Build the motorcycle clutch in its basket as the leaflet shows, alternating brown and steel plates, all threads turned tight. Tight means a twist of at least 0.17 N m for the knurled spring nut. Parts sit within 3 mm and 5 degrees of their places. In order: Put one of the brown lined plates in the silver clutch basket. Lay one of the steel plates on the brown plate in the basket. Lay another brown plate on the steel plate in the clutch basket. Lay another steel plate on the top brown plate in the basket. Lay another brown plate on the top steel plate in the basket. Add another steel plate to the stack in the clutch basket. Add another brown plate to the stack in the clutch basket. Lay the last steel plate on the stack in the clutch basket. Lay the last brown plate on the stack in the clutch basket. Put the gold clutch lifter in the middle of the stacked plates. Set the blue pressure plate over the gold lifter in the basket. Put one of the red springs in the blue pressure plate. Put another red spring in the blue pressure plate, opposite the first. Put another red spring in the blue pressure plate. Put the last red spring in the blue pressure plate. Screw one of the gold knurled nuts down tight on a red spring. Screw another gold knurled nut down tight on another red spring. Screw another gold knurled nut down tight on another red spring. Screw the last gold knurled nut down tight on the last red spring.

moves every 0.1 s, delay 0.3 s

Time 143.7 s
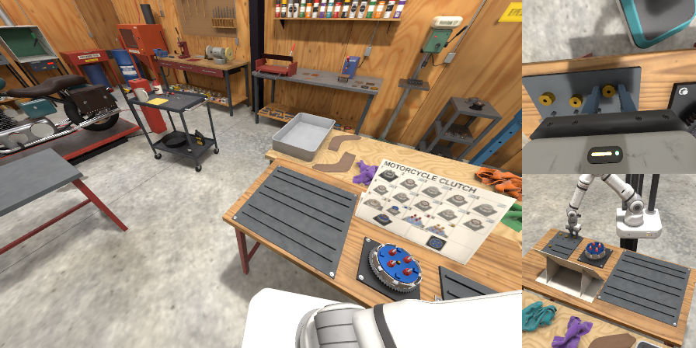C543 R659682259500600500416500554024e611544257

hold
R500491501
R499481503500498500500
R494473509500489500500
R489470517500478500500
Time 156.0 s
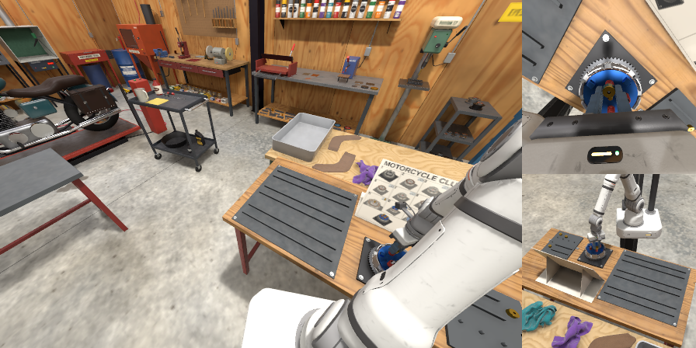C543 R622660320500600500600500500023e578528284

hold
R500500501500503500500
R500500500500496500500
R501500500500476500500
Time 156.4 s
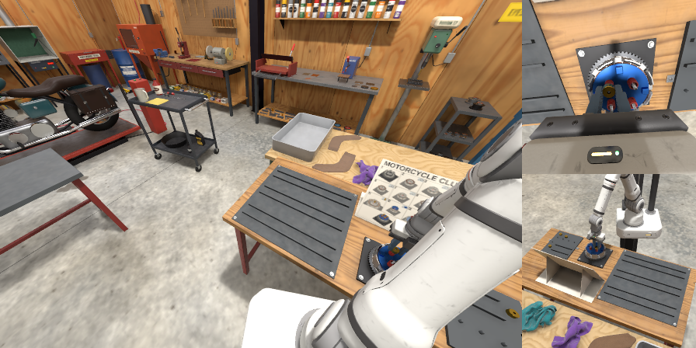C543 R622660320500600500579500439030e578528284

R500500500500454500500
R500500500500442501500
R500500499500440501500
R500500500500440500500
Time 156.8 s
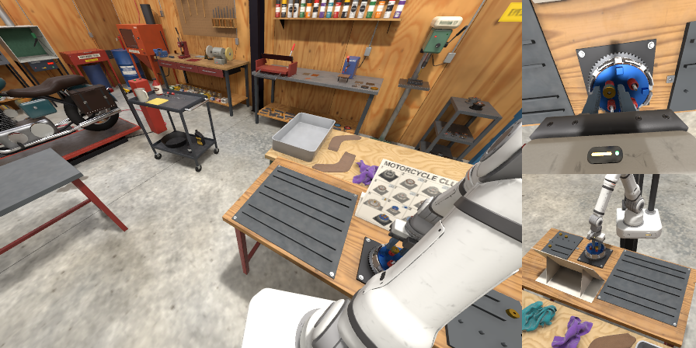C543 R622660320500600500591500458032e578528284

R500500500500440500500
R500499500500440501500
R500499500500440501500
R500500500500440500500
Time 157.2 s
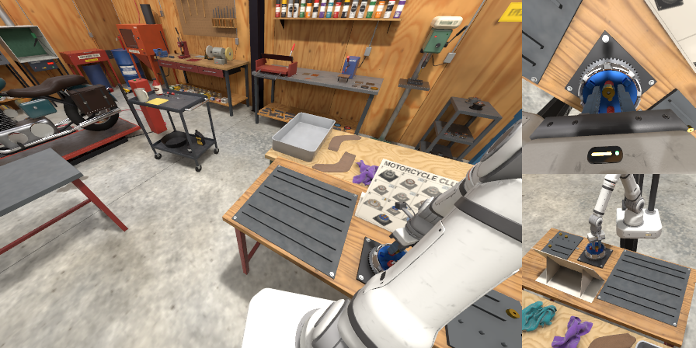C543 R622661320500600500591500542032e578529284

R500500500500440500500
R500500500500440501500
R500500499500440501500
R500500499500440500500
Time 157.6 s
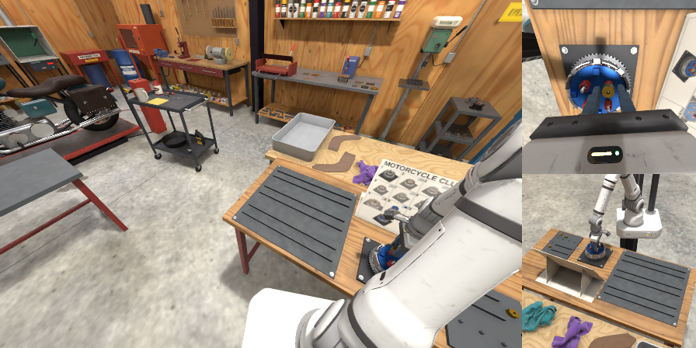C543 R622660320500600500526500597032e578528284

R500500500500440500500
R500500500500439500500
R500500500500439500500
R500499500500440500500
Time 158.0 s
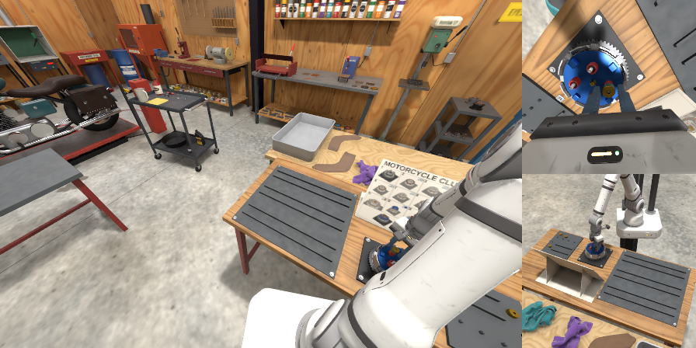C543 R622660320500600500443500582032e578528284

R500499500500440500500
R500500500500440500500
R500500500499440500500
R500500500499440500500
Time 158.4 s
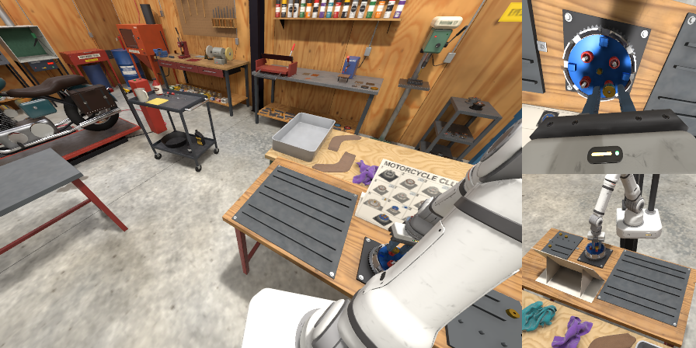C543 R622660320500600500400500498032e578528284

R500500500500440501500
R500500500500440501500
R500500500500444500469
R500500500500464500500
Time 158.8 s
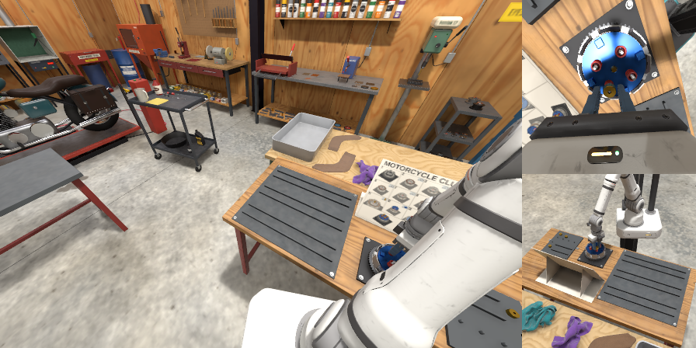C543 R622660320500600500429500429032e578528284

R500500500500486500500
hold
hold
hold
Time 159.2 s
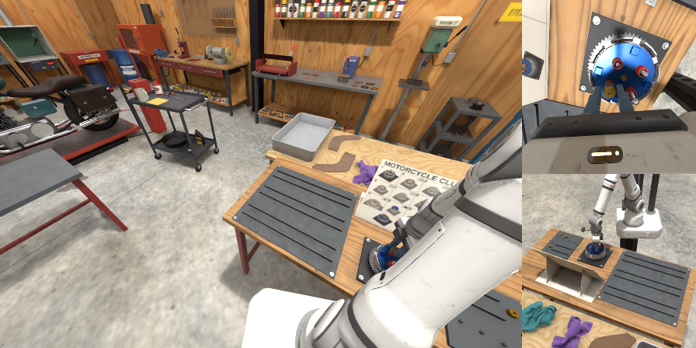C543 R622660320500600500486500401023e578528284

R501499501500524500500
R501500501500549499500
R501500501500560499500
R501500501500561499500
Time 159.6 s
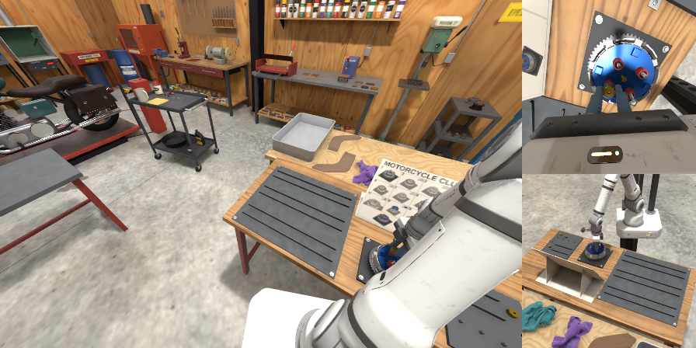C543 R622660320500600500475500403023e578528284

R500500501501562499500
R500500501501562499500
R500500501500561499500
R500500501500561500500
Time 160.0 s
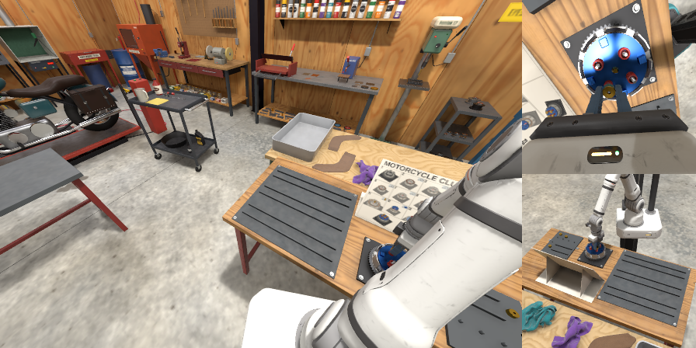C543 R622661320500600500410500456023e578528284

R500500501501561499500
R500500501501562499500
R500500501500561500500
R500500501500561500500
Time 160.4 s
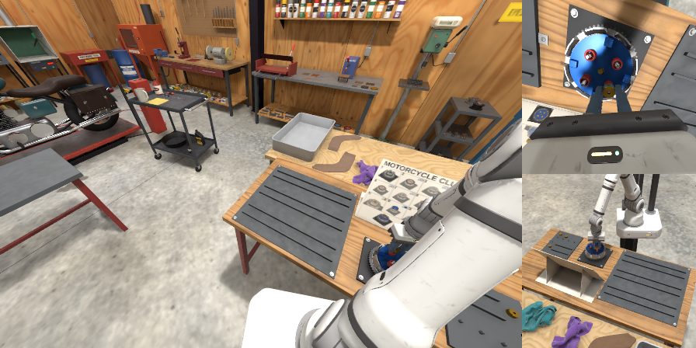C543 R622661320500600500413500550023e578529284

R500500501500561499500
R500500501500561499500
R500500501500561499500
R500500501500561500500
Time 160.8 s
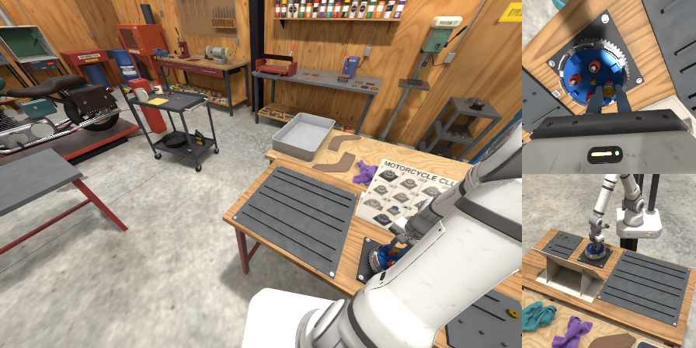C543 R622661320500600500472500596023e578529284

R500500501500561500500
R500500501500561499500
R500500501500561499500
R500500501501561499500
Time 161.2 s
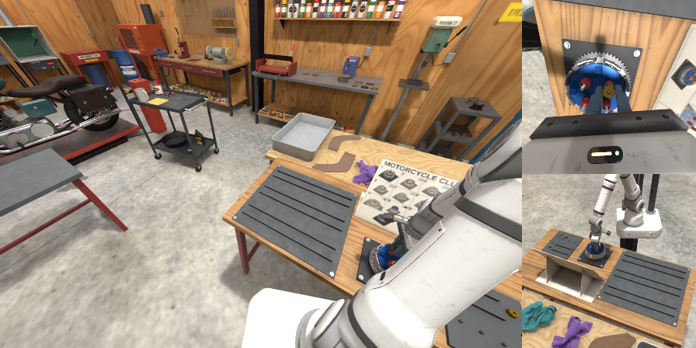C543 R622661320500600500556501583023e579529284

R500500501501561499500
R500500501501561499500
R500500501500561500500
R500500501500557500510
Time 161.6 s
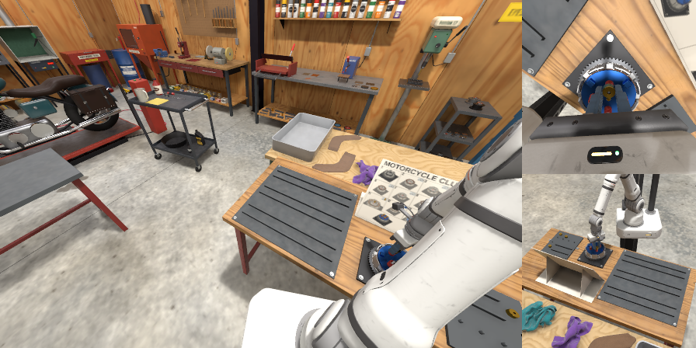C543 R622661320500600500599500511023e578529284

R500500501500537499509
R500500501500515499500
hold
R500500500500496500500
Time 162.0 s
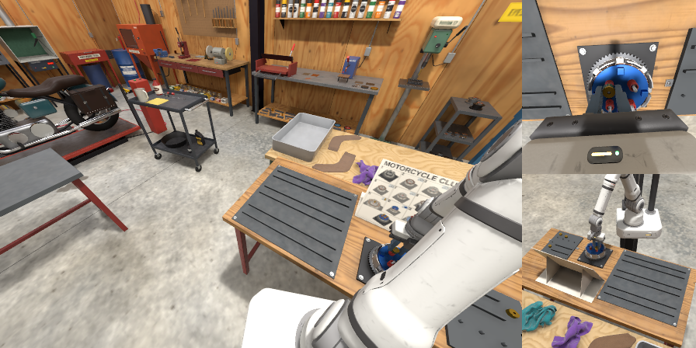C543 R622661320500600500580500441028e578529284

R501500500500476500500
R500500500500454501500
R500500500500442501500
R500500500500440500500
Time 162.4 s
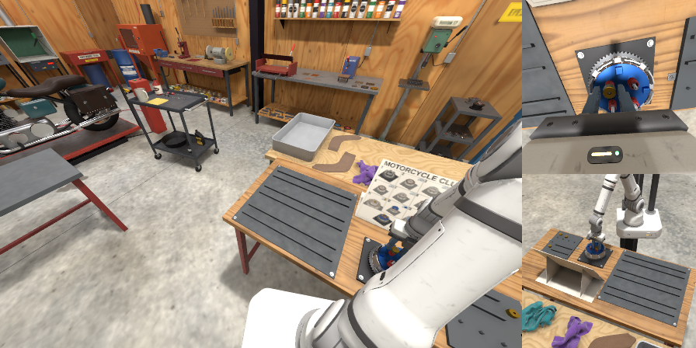C543 R622661320500600500591500458032e578529284

R500499500500440500500
R500499499500440501500
R500500499500440501500
R500500500500440500500
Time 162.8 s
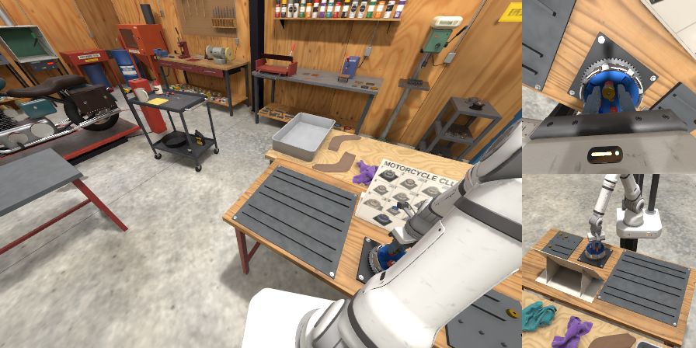C543 R622661320500600500595500532032e578529284

R500500500500439500500
R500500500500439501500
R500500500500440501500
R500500500500440500500
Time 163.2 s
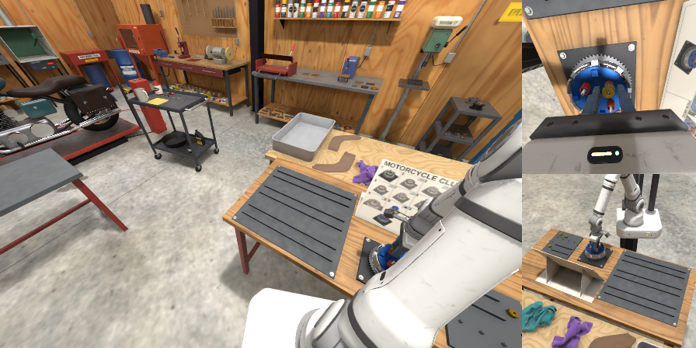C543 R622661320500600500536500593032e578529284

R500500500500440500500
R500500500500440500500
R500500500500440500500
R500499500500440500500
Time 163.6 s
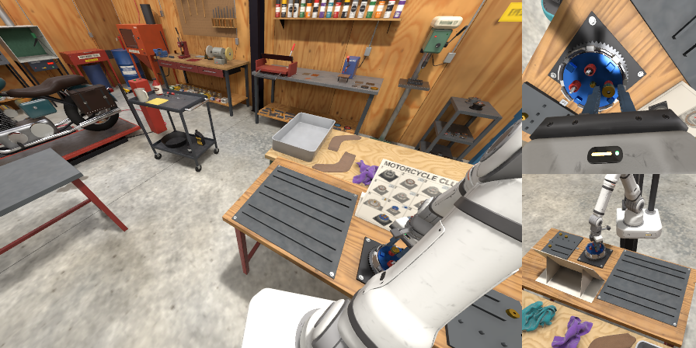C543 R622661320500600500443500582032e579529284

R500499500500440500500
R500500500499440500500
R500500500499440500500
R500500500500440501500
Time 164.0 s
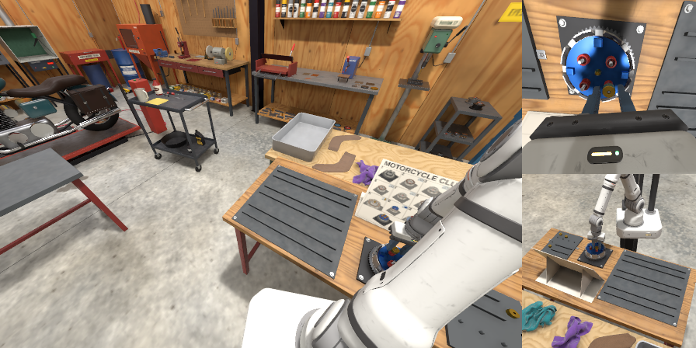C543 R622661320500600500402500520032e578528284

R500500500500440501500
R500500499500440500500
R500500500500439500500
R500500500500443500469
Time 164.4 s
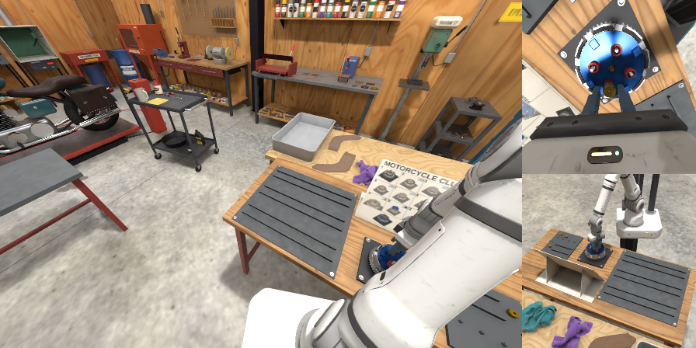C543 R622661320500600500422500438032e579529284

R500500500500464500500
hold
R500499500500498500500
hold
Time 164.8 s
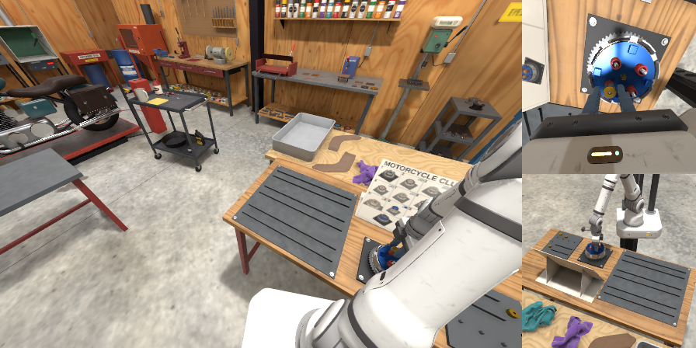C543 R622661320500600500485500401027e578529284

hold
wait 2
R501499501500525500500
R501499501500549500500
R501499501500560499500
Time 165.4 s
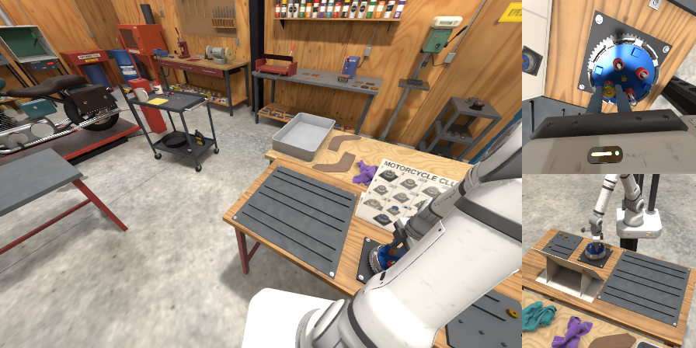C543 R622661320500600500487500401023e578529284

R501499501500561499500
R501499501500561499500
R501499501501561499500
R501499501501561499500
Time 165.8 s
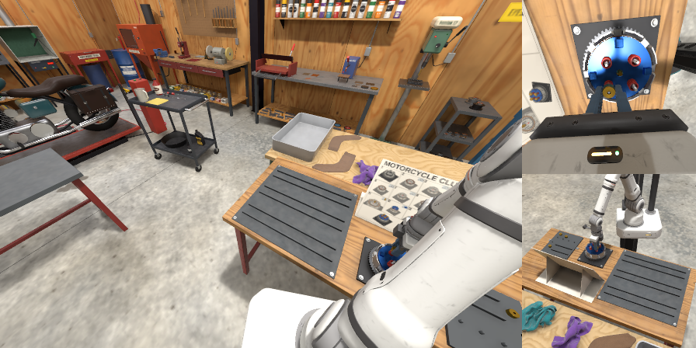C543 R622661320500600500422500438023e579529284

R500499501500562499500
R500499501500562499500
R500499501500561499500
R500499501500561499500
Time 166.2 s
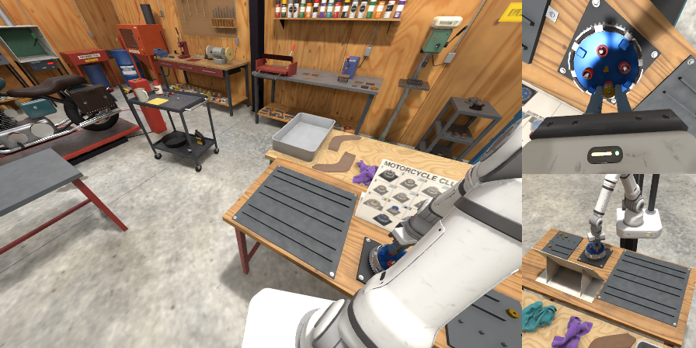C543 R622661320500600500400500509023e579529284

R500499501500561499500
R500499501500561499500
R500499501500561499500
R500499501500561499500
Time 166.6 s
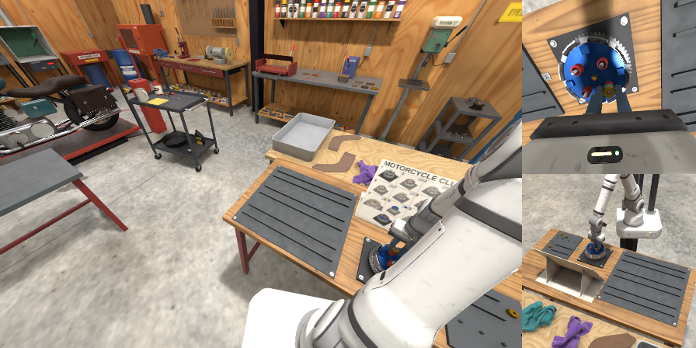C543 R622661320500600499452500588023e579529285

R500499501500561499500
R500499501501562499500
R500499501501562499500
R500499501500561500500
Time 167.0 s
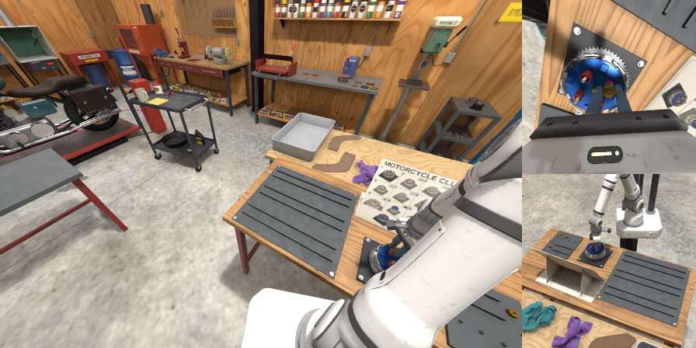C543 R622661320500600499526501597023e579529285

R500499501500561500500
R500499501500561499500
R500499501500561499500
R500499501501561499500
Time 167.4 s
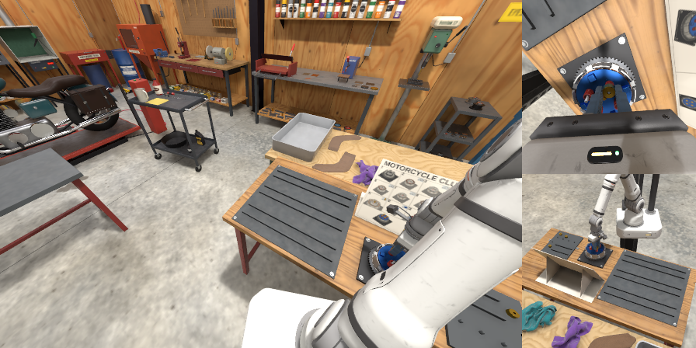C543 R622661320500600500591501542023e579529284

R500499501501557499510
R500499501500537499509
hold
hold
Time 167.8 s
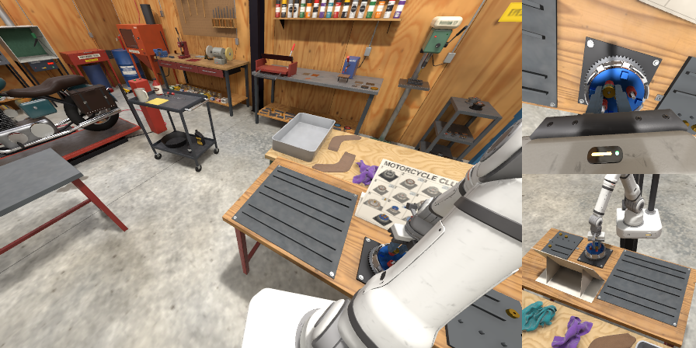C543 R622661320500600500590500457023e579529284

R500500500500496500500
R500500500500476500500
R500500500500454501500
R500499499500442501500
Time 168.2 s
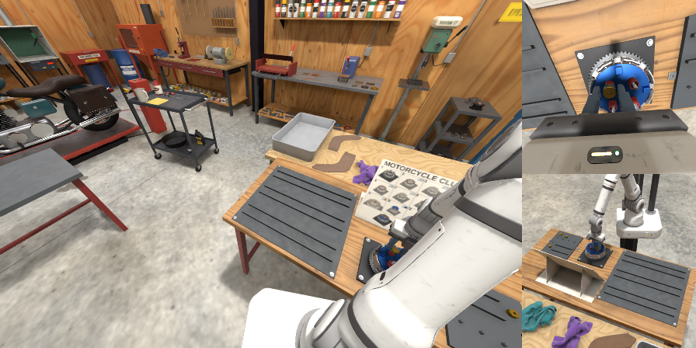C543 R622661320500600500579500439032e578529284

R500499499500440500500
R500500500500440500500
R500500500500440501500
R501500500500440501500
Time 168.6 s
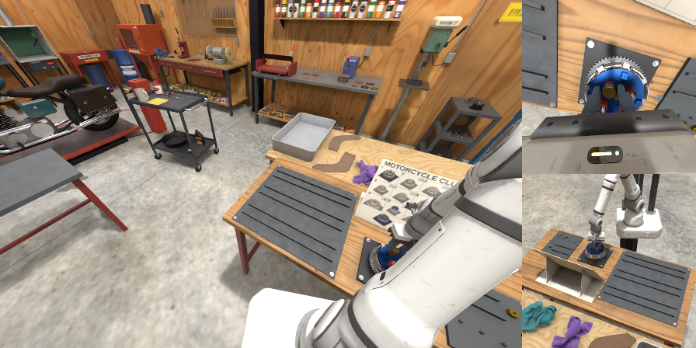C543 R622661320500600500599500511032e578529284

R500500500500440500500
R499500500500440500500
R500500500500440501500
R501500500500440501500
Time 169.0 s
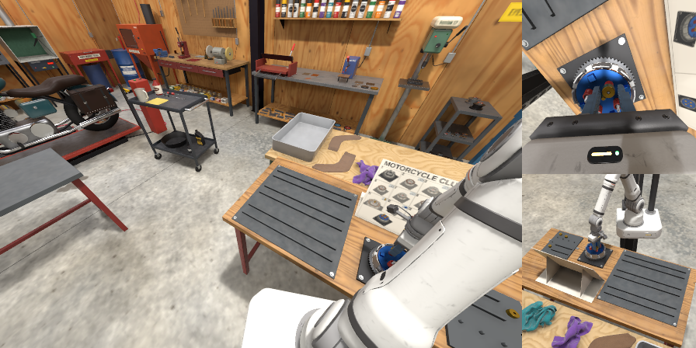C543 R622661320500600500556500583032e578529284

R500500500500440500500
R499499500500440500500
R500499500500440500500
R501500500500440500500
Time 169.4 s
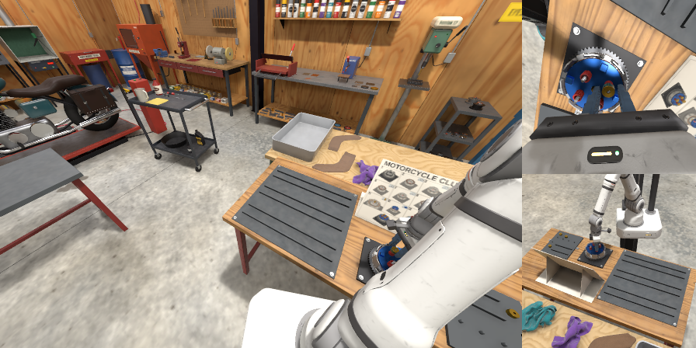C543 R622661320500600500483500599032e578529284

R500500500500439500500
R499500500499439500500
R500500500499440500500
R500500500500440501500
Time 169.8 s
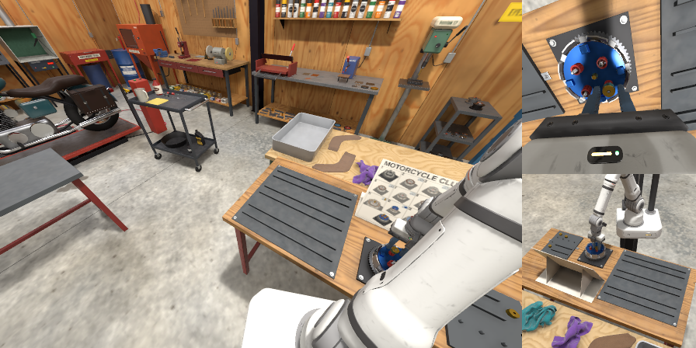C543 R622661320500600500414500550032e578529284

R500500500500440501500
R500500499500440500500
R500500500500440500500
R500499500500440500500
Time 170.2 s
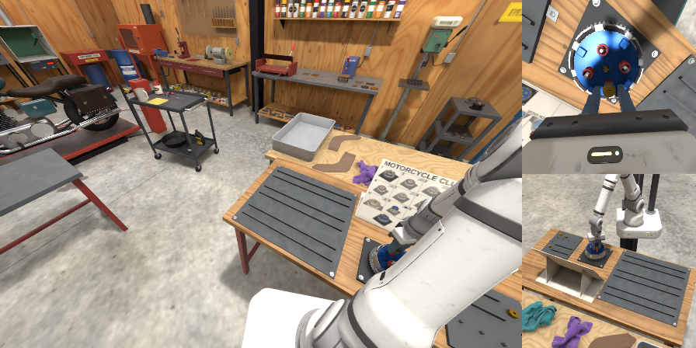C543 R622661320500600500406500466032e578529284

R500499500500444500469
R500500500500464500500
R500500500500486500500
hold
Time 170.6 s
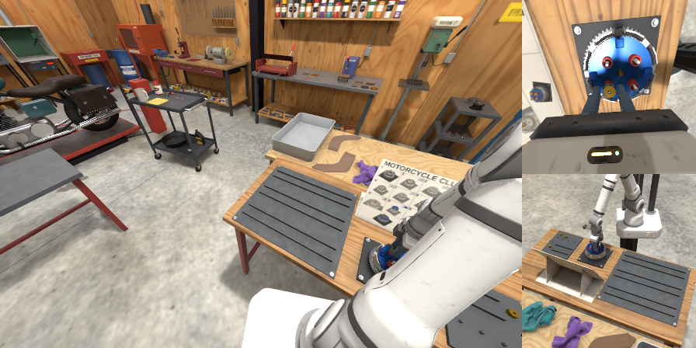C543 R622661320500600500465500406032e578528284

hold
hold
R501500501500524500500
R501500501500549500500
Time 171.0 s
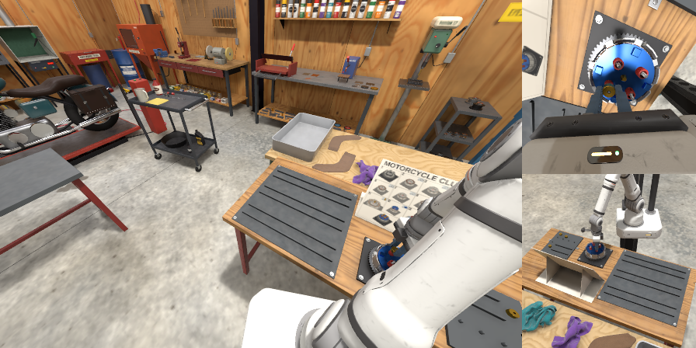C543 R622661320500600500486500401023e578528284

R501500501500560500500
R501500501500561499500
R501500501500561499500
R501500500500561499500
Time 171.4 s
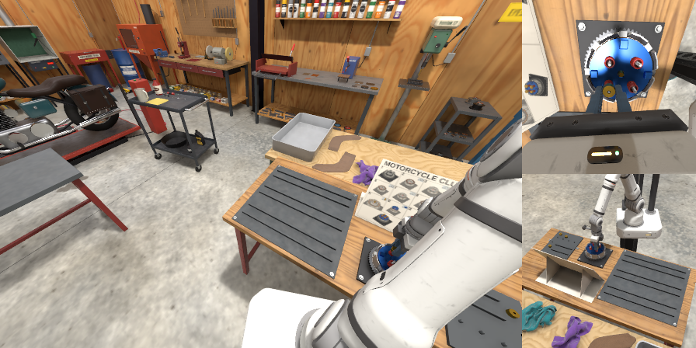C543 R622661320500600500429500429023e578529284

R501500500501561499500
R501500500500561499500
R500500500500560499500
R500500500500559499500
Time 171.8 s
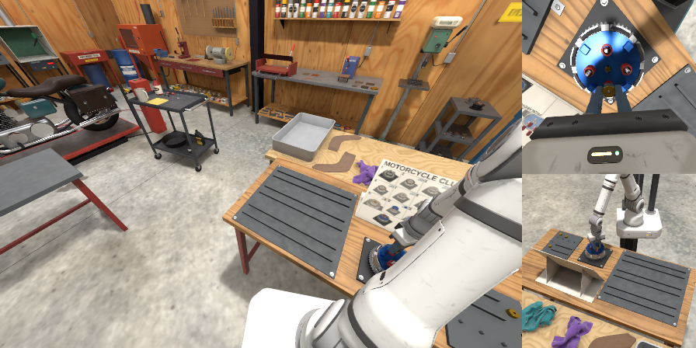C543 R622661320500600500400500498023e579529284

R500500500500560499500
R500500500500560500500
R500500501500560500500
R500500501500560499500
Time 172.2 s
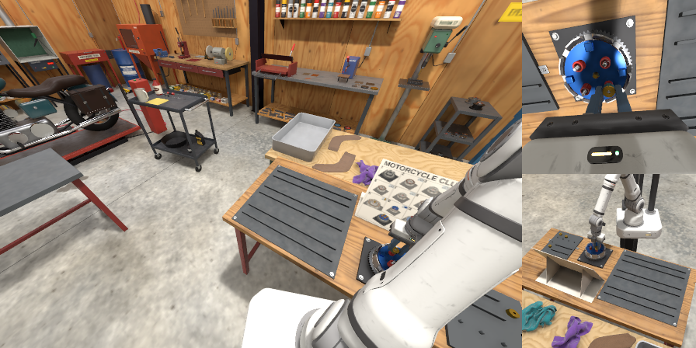C543 R622661320500600500443500582023e578529284

R500500501500560499500
R500500501500560500500
R500500501500560500500
R500500501500557500500
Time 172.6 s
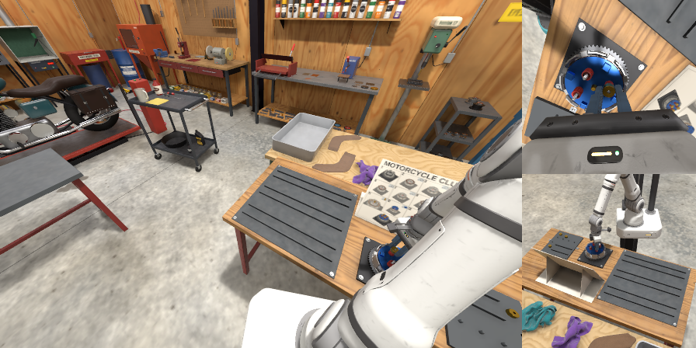C543 R622661320500600500515500599023e579529284

R500500501500547500500
R500500501500534500500
R500500501500518500500
R500500501500507500500
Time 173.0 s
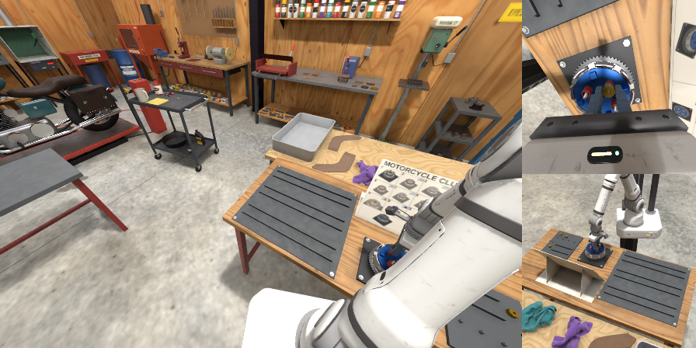C543 R622661320499600500581501559023e579529284

hold
hold
R501500501500500500512
hold
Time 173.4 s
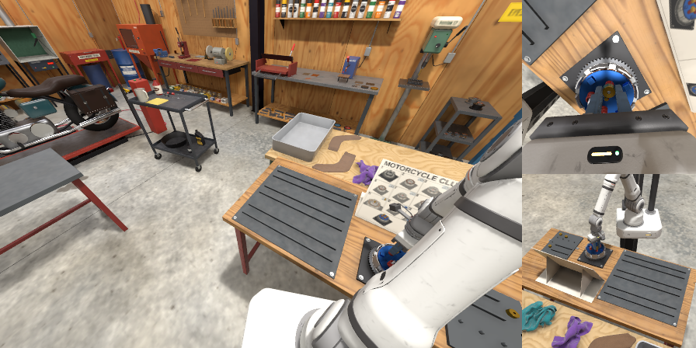C543 R622661320499600500589501546023e579529284

hold
hold
R499500499
hold
hold
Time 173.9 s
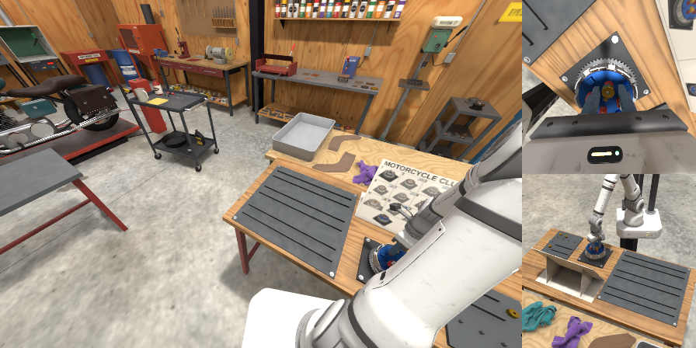C543 R622661320499600500589501546035e579529284

R500500500
hold
R500498500
R500490500
R501482498500499499500
R508476491501492499500
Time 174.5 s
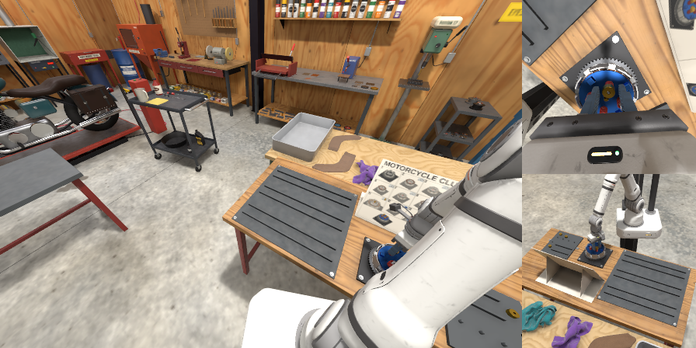C543 R622661320499600500589501546035e579529284

R515477481500484500500
R524486470500475500500
R530497463500467500500
R533503459500464501500
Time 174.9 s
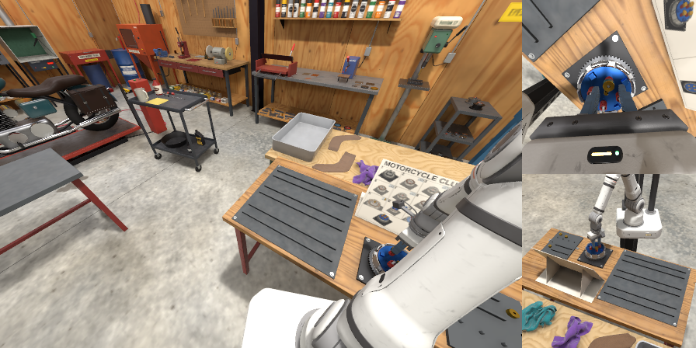C543 R624653318500600500585500552035e575525279

R533506458499463501500
R533509459499463500500
R532512460500463499500
R532514460500463500500
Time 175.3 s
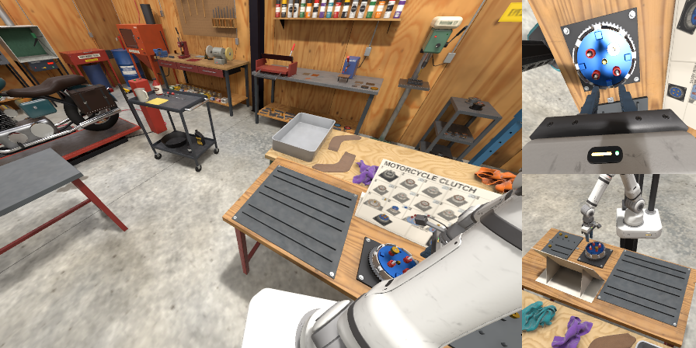C543 R637652302499600501553500585035e580527273

R532516460500463500500
R532517461499463500500
R531518461499463500500
R531518461500463500500
